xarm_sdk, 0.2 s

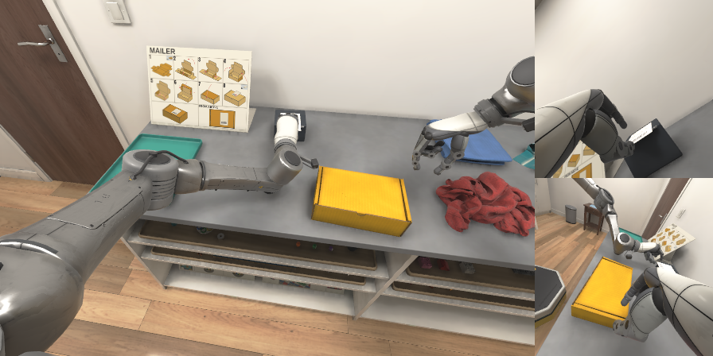R 636 -325 166, -21 2 -98, 25 97 -4, 16, tips 15 28 134, 16 74 135, 7 47 80, -11 43 71. L 849 39 103, 81 7 -59, -58 -6 -81, 14, tips 15 -29 134, 16 -72 136, 7 -47 80, -11 -43 72. Base. Head 9 46. Camera 136 10 589, 69 10 -72, 15 -99 0
right.set_servo_cartesian([636.0, -324.5, 165.6, -177.9, -11.7, 164.8])
right.set_gripper_position(134)
right.move_thumb(14.8, 27.9, 134.0)
right.move_index(16.5, 73.7, 135.1)
right.move_middle(7.0, 47.1, 80.0)
right.move_ring(-10.6, 43.3, 71.3)
left.set_servo_cartesian([848.6, 38.9, 102.8, -125.9, 0.0, -84.7])
left.set_gripper_position(118)
left.move_thumb(15.1, -29.2, 134.1)
left.move_index(16.4, -72.5, 135.6)
left.move_middle(6.8, -47.1, 79.7)
left.move_ring(-10.8, -42.9, 71.5)
base.move(0.0, 0.0, 0.0)
head.move(8.5, 45.8)

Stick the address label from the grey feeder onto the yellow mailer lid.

right.set_servo_cartesian([636.2, -324.6, 165.2, -177.9, -11.8, 164.8])
right.set_gripper_position(135)
right.move_thumb(14.7, 27.8, 134.0)
right.move_index(16.2, 74.0, 135.0)
right.move_middle(6.9, 47.1, 79.9)
right.move_ring(-10.6, 44.0, 71.1)
left.set_servo_cartesian([863.7, 40.0, 91.4, -125.9, 0.0, -84.6])
left.set_gripper_position(112)
left.move_thumb(15.0, -29.8, 134.1)
left.move_index(16.2, -72.3, 135.6)
left.move_middle(6.7, -47.3, 79.9)
left.move_ring(-10.8, -42.9, 71.6)
base.move(0.2, -0.1, 0.0)
